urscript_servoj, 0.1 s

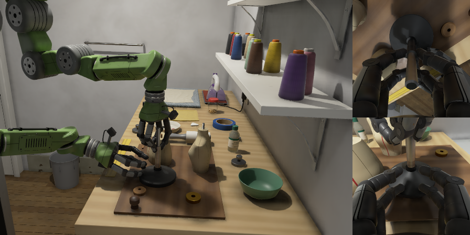R joints -46 -57 69 62 83 62 -9, 464 -86 957, 94 -16 -29, -17 -99 0, 25, tips 18 -21 146, 18 21 147, -18 21 147, -18 -21 147. L joints -33 11 78 9 42 -122 115, 504 -81 1023, 0 0 -100, -77 -64 0, 12, tips 19 14 146, 18 -14 146, -18 -5 143, -18 5 143. Torso joints 812. Base. Camera 460 -918 1410, 13 94 -33, 99 -12 4
servoj([-0.8026, -0.9990, 1.2114, 1.0757, 1.4405, 1.0859, -0.1565]) # right
rq_move(203) # right
set_thumb([0.018, -0.021, 0.146]) # right
set_index([0.018, 0.021, 0.147]) # right
set_middle([-0.018, 0.021, 0.147]) # right
set_ring([-0.018, -0.021, 0.147]) # right
servoj([-0.5810, 0.1891, 1.3696, 0.1543, 0.7298, -2.1252, 2.0052]) # left
rq_move(231) # left
set_thumb([0.019, 0.014, 0.146]) # left
set_index([0.018, -0.014, 0.146]) # left
set_middle([-0.018, -0.005, 0.143]) # left
set_ring([-0.018, 0.005, 0.143]) # left
set_torso([0.812])
set_base([0.000, 0.000, 0.0000])

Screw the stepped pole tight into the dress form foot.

servoj([-0.7988, -0.9954, 1.2074, 1.0717, 1.4416, 1.0828, -0.1526]) # right
set_thumb([0.018, -0.020, 0.147]) # right
set_index([0.018, 0.020, 0.146]) # right
set_ring([-0.018, -0.021, 0.148]) # right
servoj([-0.5652, 0.2187, 1.2885, 0.2325, 0.7526, -2.1662, 1.4902]) # left
rq_move(255) # left
set_thumb([0.018, -0.002, 0.139]) # left
set_index([0.018, 0.008, 0.136]) # left
set_middle([-0.018, 0.009, 0.136]) # left
set_ring([-0.018, -0.009, 0.136]) # left
set_base([0.000, 0.000, 0.0001])
